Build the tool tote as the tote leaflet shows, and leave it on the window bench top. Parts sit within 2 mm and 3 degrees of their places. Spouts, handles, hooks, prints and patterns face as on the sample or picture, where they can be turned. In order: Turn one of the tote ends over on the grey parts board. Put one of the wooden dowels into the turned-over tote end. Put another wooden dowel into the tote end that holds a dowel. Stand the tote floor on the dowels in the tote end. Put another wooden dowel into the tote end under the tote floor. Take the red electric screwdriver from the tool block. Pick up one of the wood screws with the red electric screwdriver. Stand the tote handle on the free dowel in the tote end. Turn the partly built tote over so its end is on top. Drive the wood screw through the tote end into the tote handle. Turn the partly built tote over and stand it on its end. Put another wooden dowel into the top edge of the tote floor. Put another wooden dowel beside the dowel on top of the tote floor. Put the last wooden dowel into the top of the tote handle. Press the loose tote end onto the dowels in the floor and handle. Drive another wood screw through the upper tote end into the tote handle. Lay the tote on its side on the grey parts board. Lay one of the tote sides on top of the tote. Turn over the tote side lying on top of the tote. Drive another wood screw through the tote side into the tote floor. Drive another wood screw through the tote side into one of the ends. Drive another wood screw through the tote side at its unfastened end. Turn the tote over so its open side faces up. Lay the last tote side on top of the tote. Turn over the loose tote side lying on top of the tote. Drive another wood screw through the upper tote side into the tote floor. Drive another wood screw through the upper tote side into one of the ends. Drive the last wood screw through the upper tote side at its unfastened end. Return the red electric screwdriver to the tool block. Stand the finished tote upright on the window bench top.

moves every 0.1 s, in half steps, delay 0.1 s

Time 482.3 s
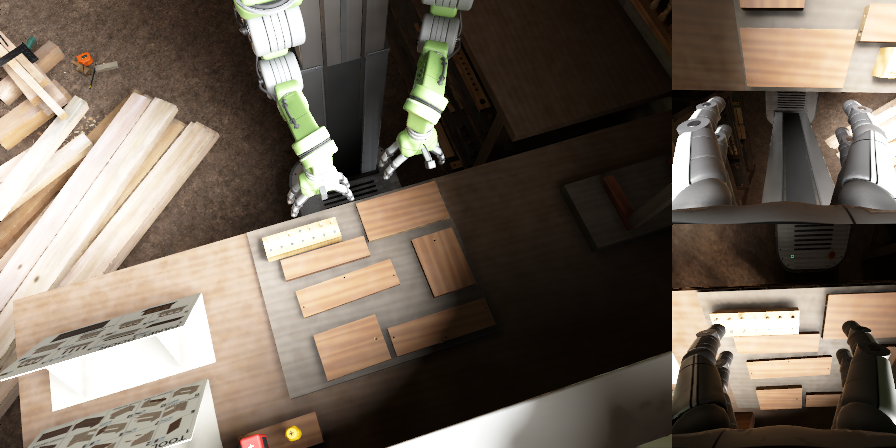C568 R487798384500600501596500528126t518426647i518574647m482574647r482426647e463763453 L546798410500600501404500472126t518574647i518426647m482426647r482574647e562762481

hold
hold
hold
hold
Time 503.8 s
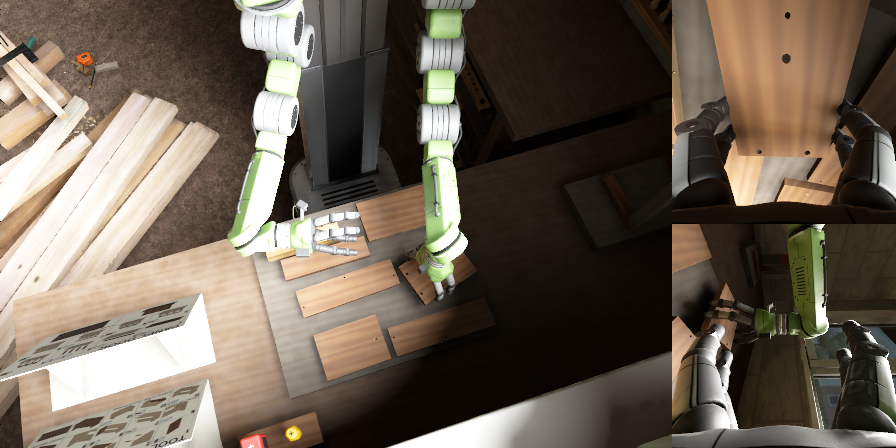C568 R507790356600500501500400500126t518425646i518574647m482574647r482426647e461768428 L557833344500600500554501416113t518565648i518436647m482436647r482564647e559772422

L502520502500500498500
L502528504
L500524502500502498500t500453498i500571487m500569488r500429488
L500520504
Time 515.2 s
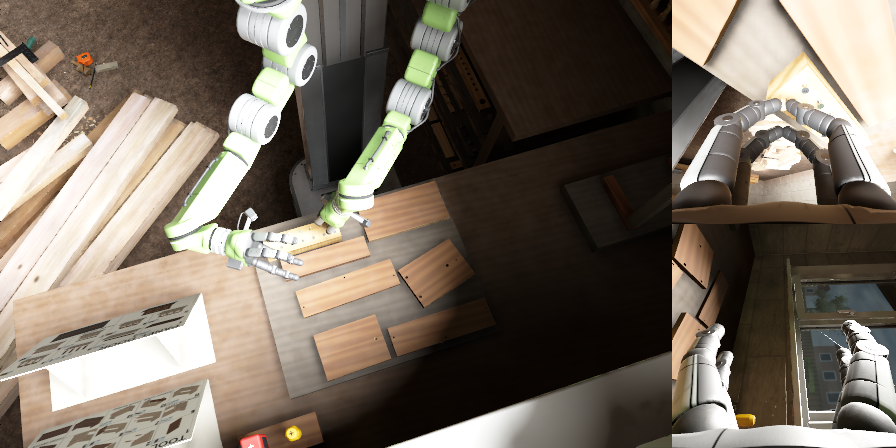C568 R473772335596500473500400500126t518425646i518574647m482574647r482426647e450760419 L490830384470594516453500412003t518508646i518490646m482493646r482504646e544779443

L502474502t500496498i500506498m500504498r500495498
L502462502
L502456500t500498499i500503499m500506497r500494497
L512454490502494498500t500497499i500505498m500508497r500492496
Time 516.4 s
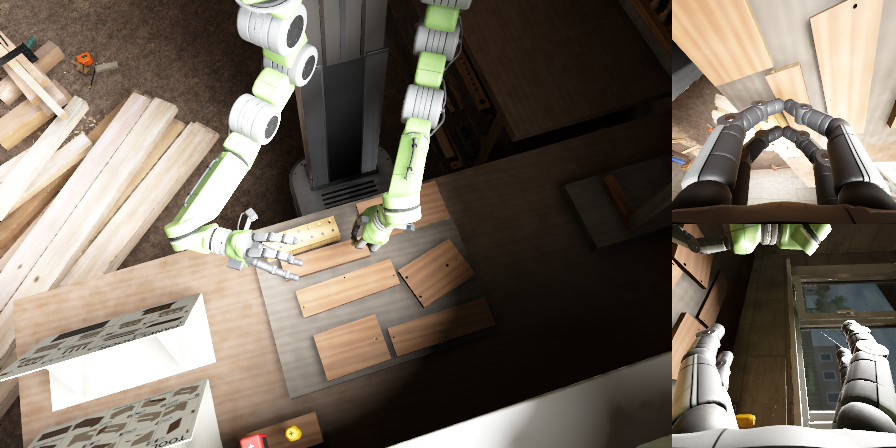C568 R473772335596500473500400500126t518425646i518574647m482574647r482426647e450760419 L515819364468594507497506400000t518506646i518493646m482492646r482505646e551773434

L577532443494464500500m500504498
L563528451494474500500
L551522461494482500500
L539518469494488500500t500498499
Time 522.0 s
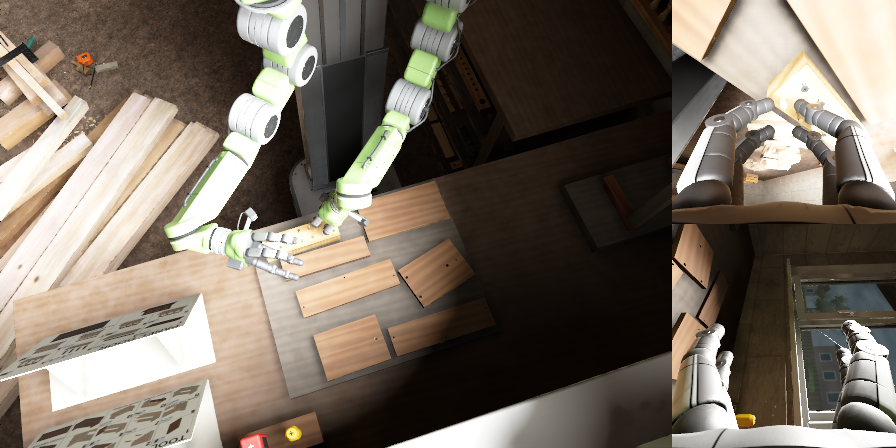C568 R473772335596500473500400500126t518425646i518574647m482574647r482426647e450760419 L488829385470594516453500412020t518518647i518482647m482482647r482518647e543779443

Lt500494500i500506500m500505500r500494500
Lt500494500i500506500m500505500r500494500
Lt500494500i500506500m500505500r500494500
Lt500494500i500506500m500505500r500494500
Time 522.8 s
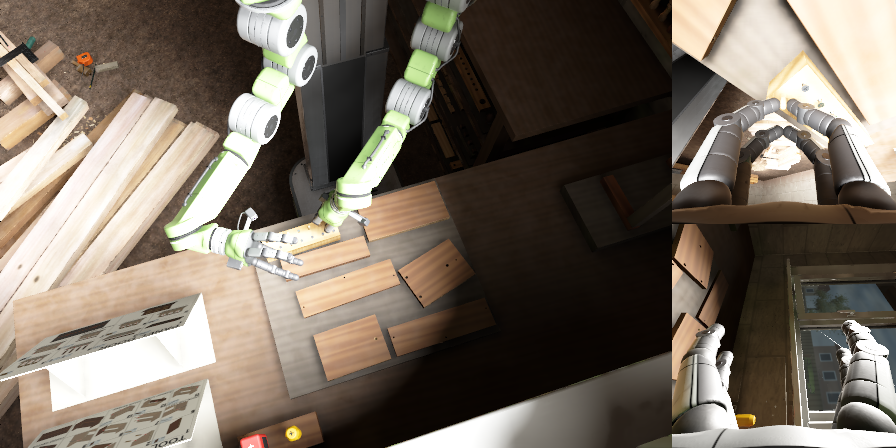C568 R473772336596500473500400500126t518425646i518574647m482574647r482426647e450760419 L488829385470594516453500412006t518510647i518488647m482493647r482506647e543779443

Lt500487495i500516493m500512493r500487493
Li500517493
hold
hold
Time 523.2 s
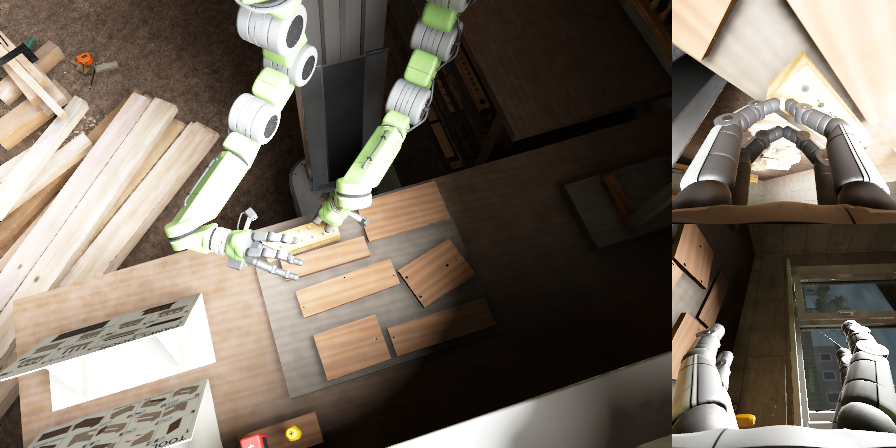C568 R473772336596500473500400500126t518425646i518574647m482574647r482426647e450760419 L488829385470594516453500412003t518507647i518489647m482493646r482505646e543779443

hold
hold
hold
hold
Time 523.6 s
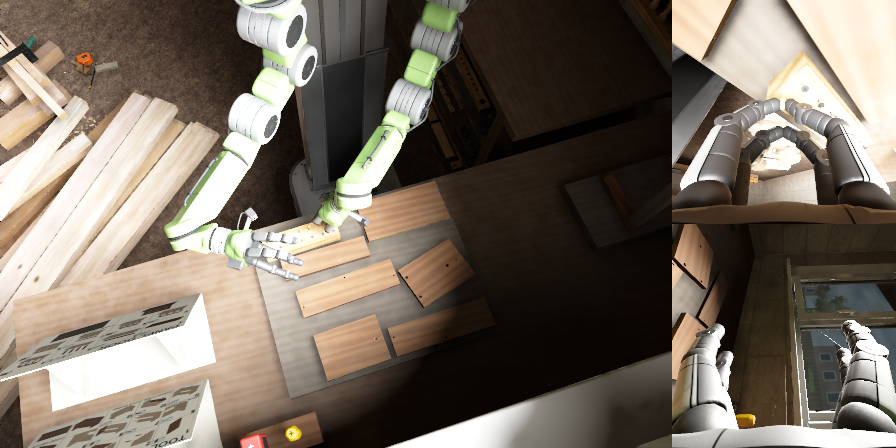C568 R473772336596500473500400500126t518425646i518574647m482574647r482426647e450760419 L488829385470594516453500412003t518507647i518489647m482493646r482505646e543779443

hold
L502494502
L502488502
L502478502t501490496i500514495m500509496r500490496
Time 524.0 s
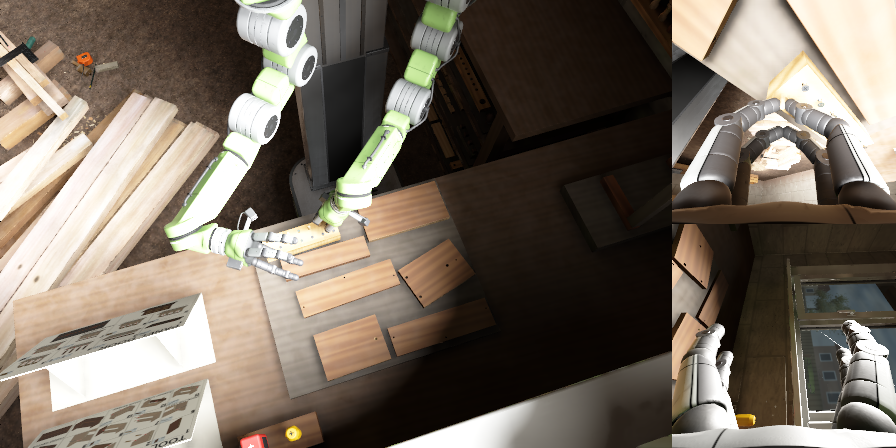C568 R473772335596500473500400500126t518425646i518574647m482574647r482426647e450760419 L489829385470594516453500412003t518507647i518489647m482493646r482505646e543779443

L500468502t501493498i500510497m500505498r500494498
L502460500t500494498i500509497m500504499r500496499
L506454496500498500500i500510496r500495498
L524456480502490498500
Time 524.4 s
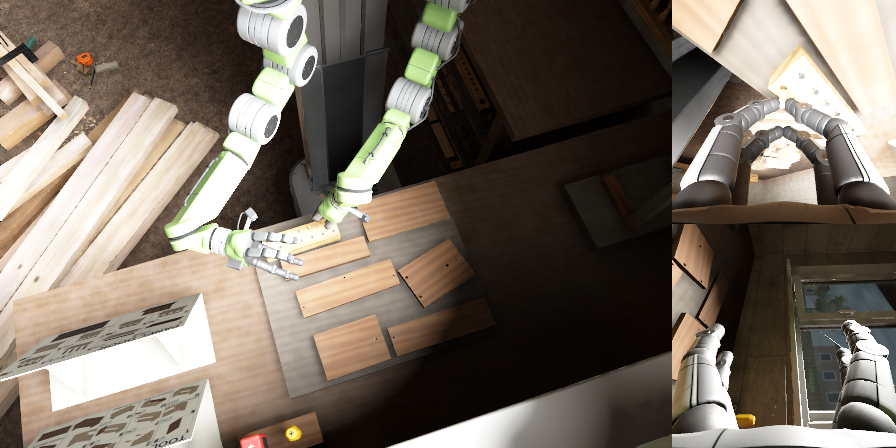C568 R473772336596500473500400500126t518425646i518574647m482574647r482426647e450760419 L489822385470594516453500412004t518507648i518488648m482493646r482505646e543777442

L545462461502480496500m500505498
L567476441500466496500
L585492432500456496500
L595508430500450498500
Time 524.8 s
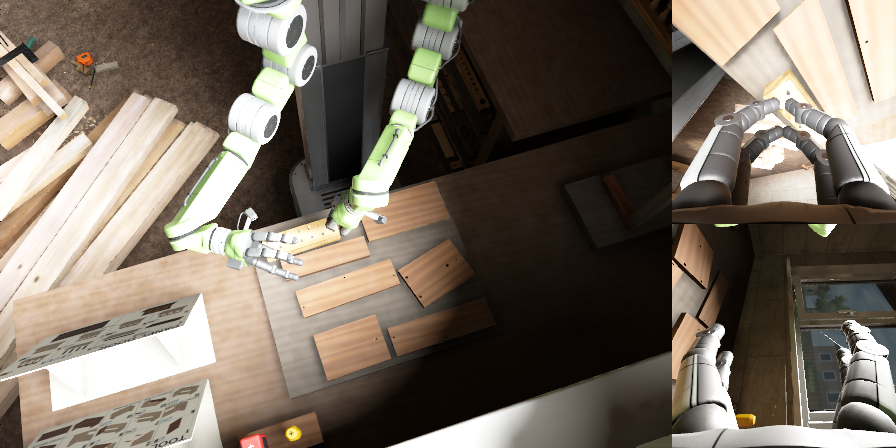C568 R473772336596500473500400500126t518425646i518574647m482574647r482426647e450760419 L497816377470594512466501406003t518507648i518488648m482493646r482505646e545774439

L597520432498450498500t500493497i500512495m500506497r500494497
L597528434498452498500t500492496i500513494m500508496r500492496
L593532438498456500500t500491496i500514494m500509496r500491496
L585532443496464502500t500490495i500515493m500510495r500490495
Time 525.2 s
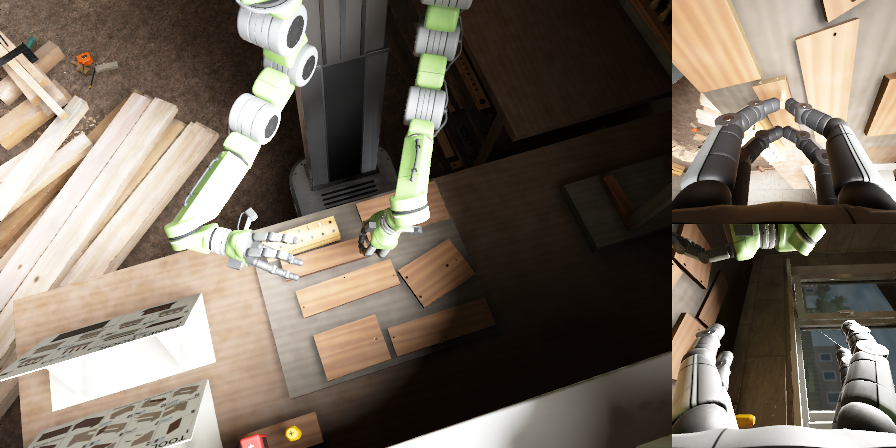C568 R473772336596500473500400500126t518425646i518574647m482574647r482426647e450760419 L520820359468595500506502400003t518507648i518489647m482493646r482505646e552774435

L573528449496470502500t500489495i500516493m500511495r500489494
L559524459496478500500i500517493m500512495r500488494
L545518467496486500500
L534514473496490500500
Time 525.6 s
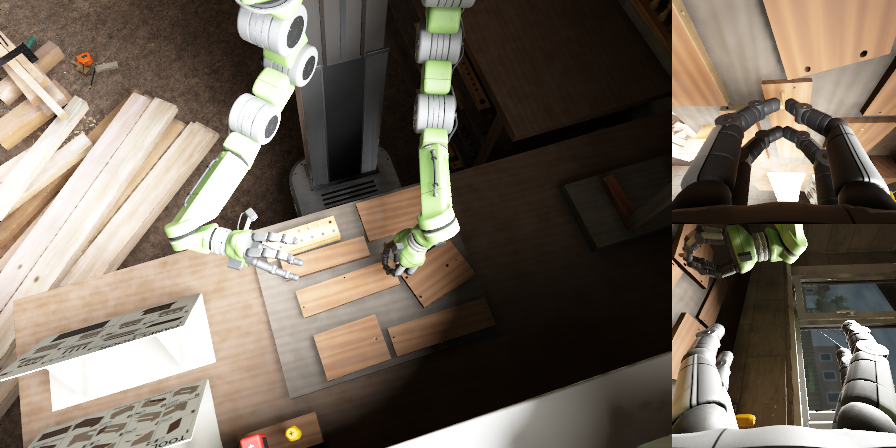C568 R473772335596500473500400500126t518425646i518574647m482574647r482426647e450760419 L534826349468594492525501403003t518507647i518489647m482493646r482505646e558775431

L528510479498494502500t500491496i500515494m500510496r500490496
L520508486498496502500t500494497i500511496m500505498r500494498
L514504492i500509496m500504498r500496498
L508502498i500510496r500495498
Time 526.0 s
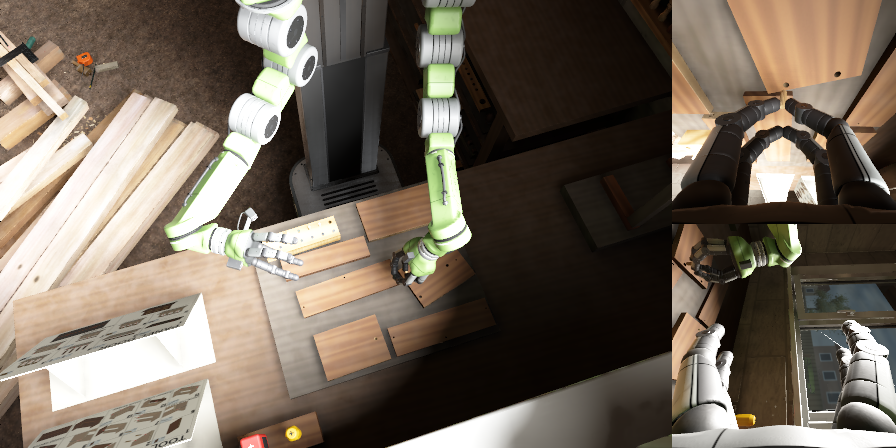C568 R473772335596500473500400500126t518425646i518574647m482574647r482426647e450760419 L539828344467594490529500404003t518507647i518489647m482493646r482505646e560774428

hold
Lt500494498
hold
hold
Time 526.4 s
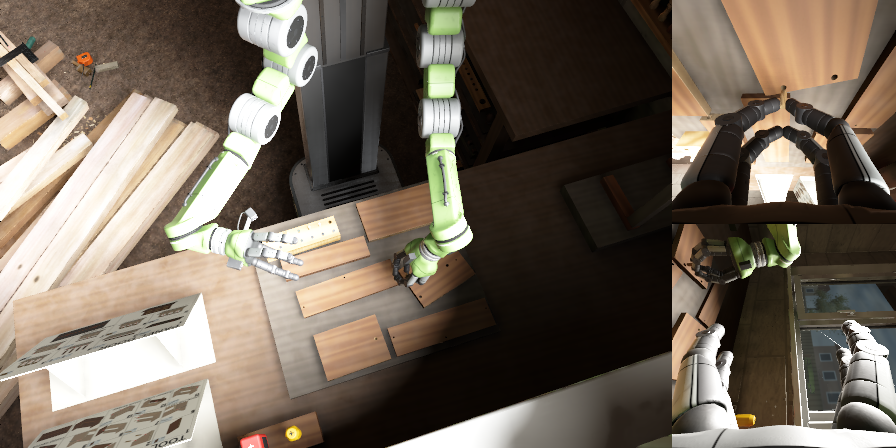C568 R473772336596500473500400500126t518425646i518574647m482574647r482426647e450760419 L540829344467594490529500404004t518508647i518489647m482493646r482505646e560774427

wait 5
L502500502
L502504504
L502506504
L502506504
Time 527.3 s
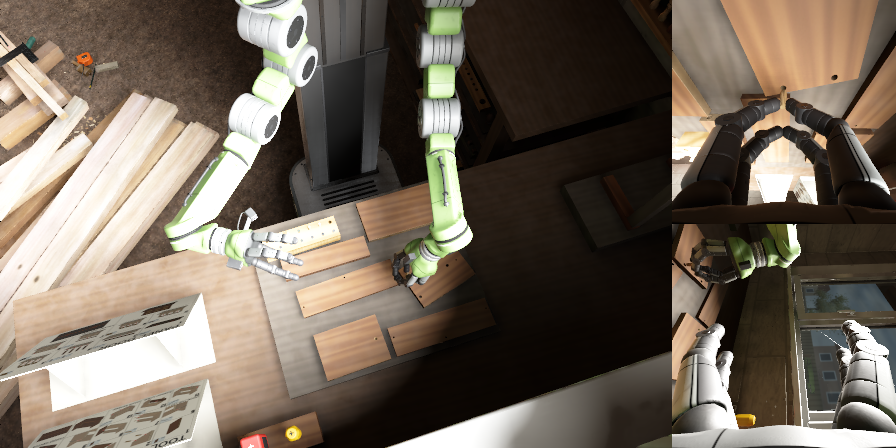C568 R473772335596500473500400500126t518425646i518574647m482574647r482426647e450760419 L540829344467594490529500404004t518508648i518489647m482493646r482505646e560774427

L502506502
L502508502
L502508502
L502506502
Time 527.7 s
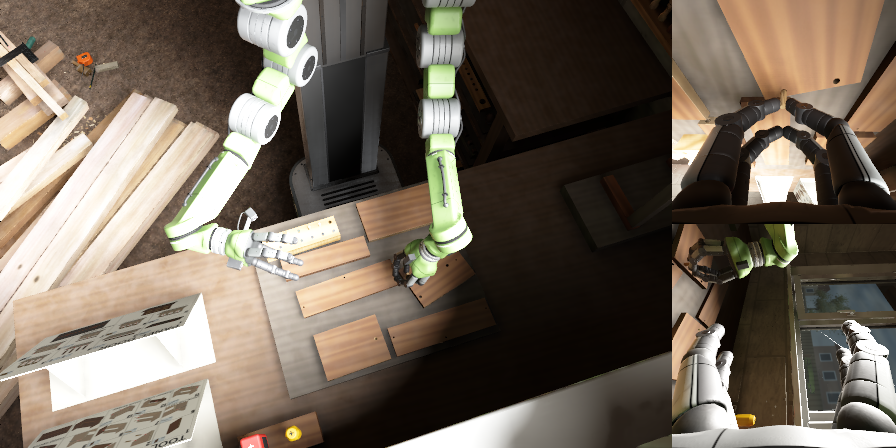C568 R473772335596500473500400500126t518425646i518574647m482574647r482426647e450760419 L540831344467594490529500404004t518508648i518489647m482493646r482505646e560775427

L502506504
Lt500492497i500511496m500506498r500494497
Lt500492496i500512495m500508497r500492496
Lt500491496i500513495m500509496r500491496
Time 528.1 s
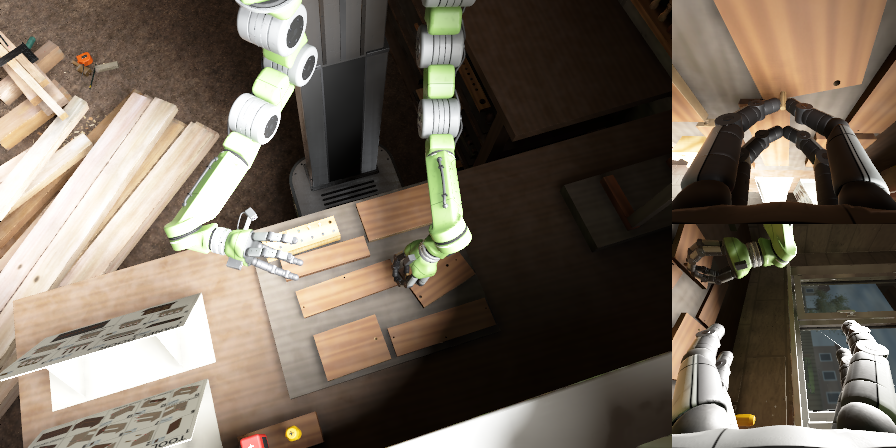C568 R473772336596500473500400500126t518425646i518574647m482574647r482426647e450760419 L540832344467594489529500404003t518508648i518489647m482493646r482505646e560775427

Lt500490495i500515494m500510495r500490495
Lt501489495i500516493m500511495r500489495
Lm500512495r500488494
hold
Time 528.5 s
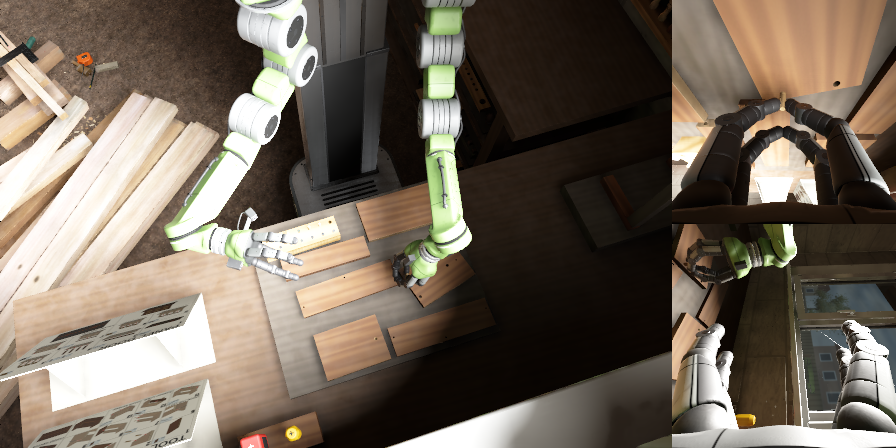C568 R473772336596500473500400500126t518425646i518574647m482574647r482426647e450760419 L540832344467594490529500404003t518507647i518489647m482493646r482505646e560775427

Lt500489495
hold
hold
hold
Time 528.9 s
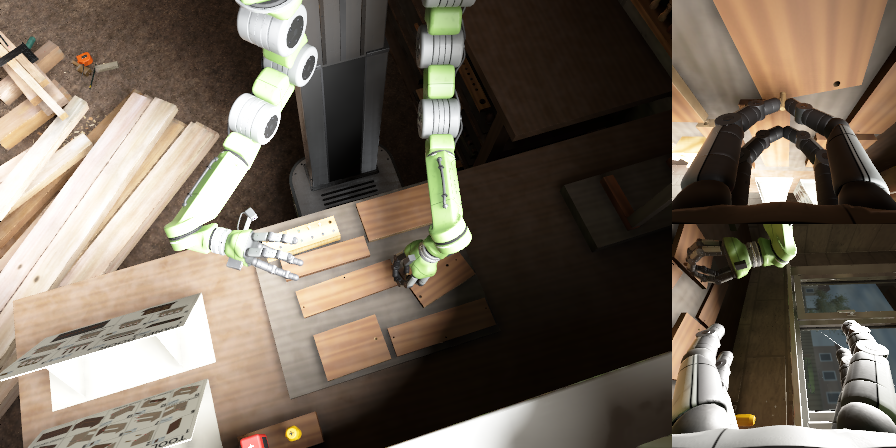C568 R473772336596500473500400500126t518425646i518574647m482574647r482426647e450760419 L540832344467594490529500404003t518507647i518489647m482494646r482505646e560775427

hold
hold
Lt500490496i500515494m500510495r500489495
Lt500494497i500510496m500507497r500493497
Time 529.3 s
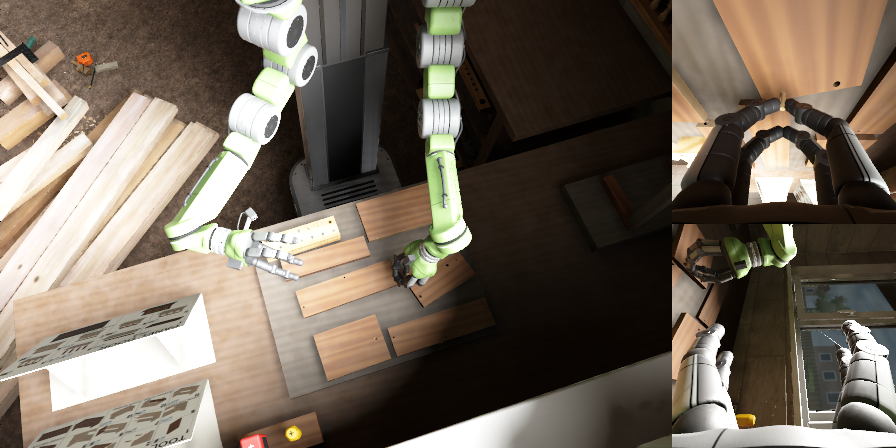C568 R473772336596500473500400500126t518425646i518574647m482574647r482426647e450760419 L540832344467594490529500404003t518507647i518489647m482494646r482505646e560775427

Lt500498499i500502499m500502499r500498499
Lt500501500i500499500m500499500r500501500
Lt500501500i500499500m500499500r500501500
Lt500502500i500498500m500498500r500502500
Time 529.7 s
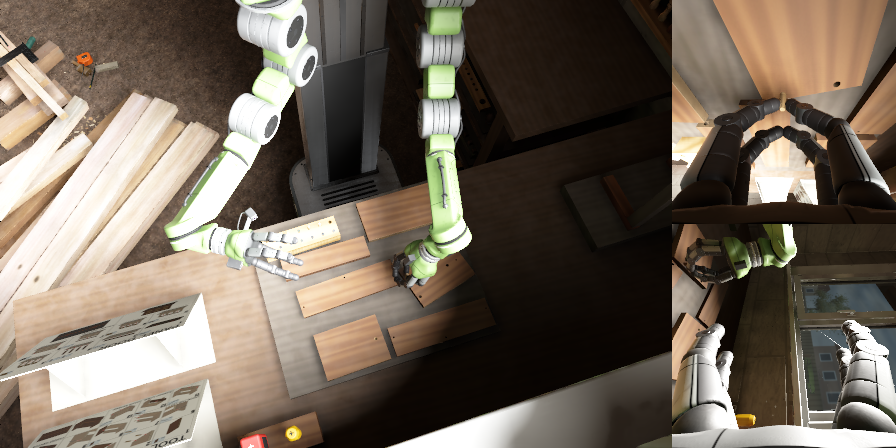C568 R473772336596500473500400500126t518425646i518574647m482574647r482426647e450760419 L540832344467594490529500404005t518508647i518488647m482492646r482506646e560775428

L500498502t500502500i500498500m500498500r500502500
Lt500507500i500494500m500493500r500507500
Lt500509499i500492499m500490500r500511500
Li500495499
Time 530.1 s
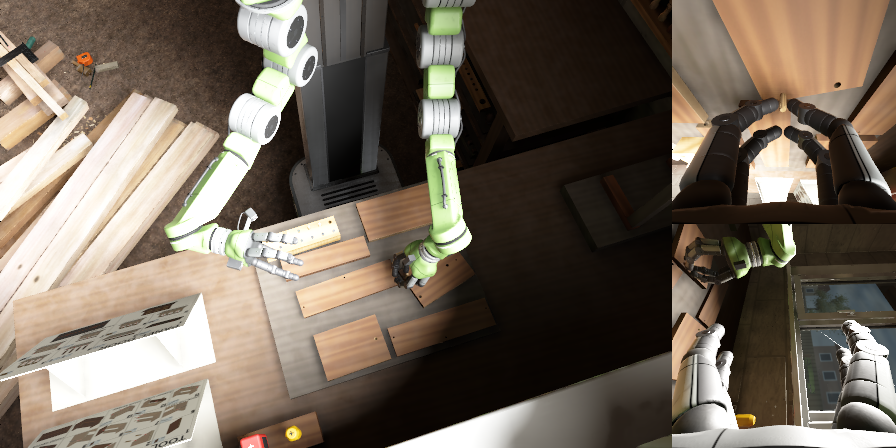C568 R473772335596500473500400500126t518425646i518574647m482574647r482426647e450760419 L540832344467594490529500404009t518511647i518486647m482491646r482508646e560775428

Li500498499
hold
Li500501500
Lr500501500
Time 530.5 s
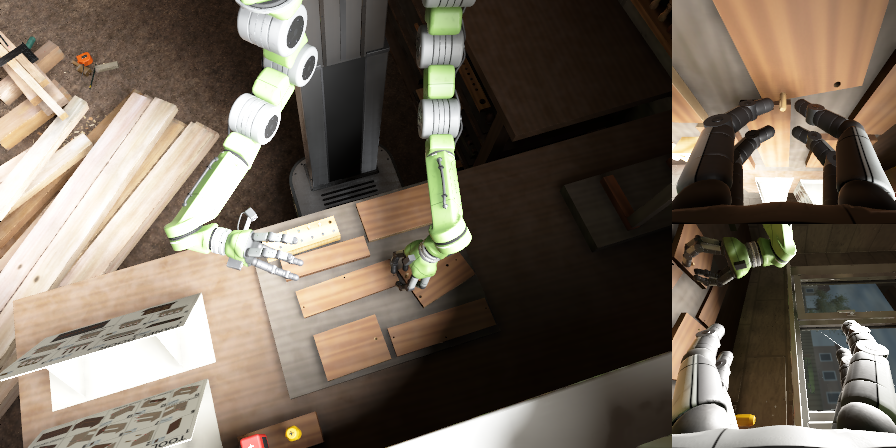C568 R473772335596500473500400500126t518425646i518574647m482574647r482426647e450760419 L540832344467594490529500404023t518519646i518480646m482481646r482518646e560775428

hold
L502496502
L502492502
L502484502
L500472504
L494462506500502498500
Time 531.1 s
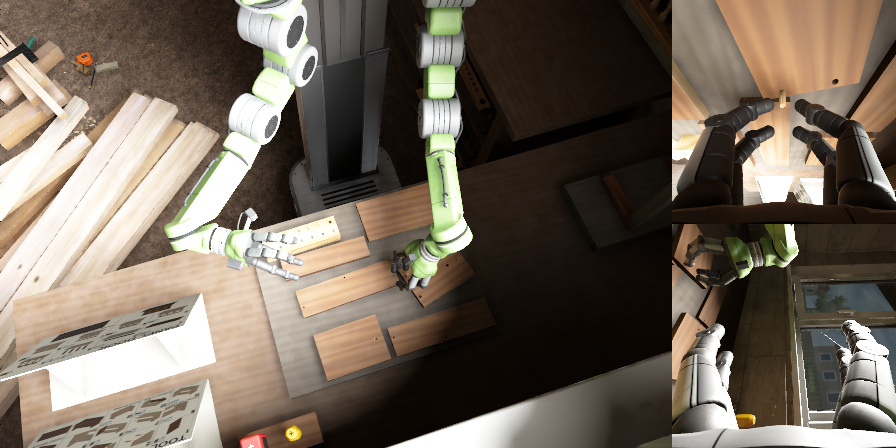C568 R473772335596500473500400500126t518425646i518574647m482574647r482426647e450760419 L540831344467594490529500404022t518519646i518481646m482481646r482519646e560775427

L476458516500506496500
L453464529502514492500
L429474545502522490500
L411482554502526488500
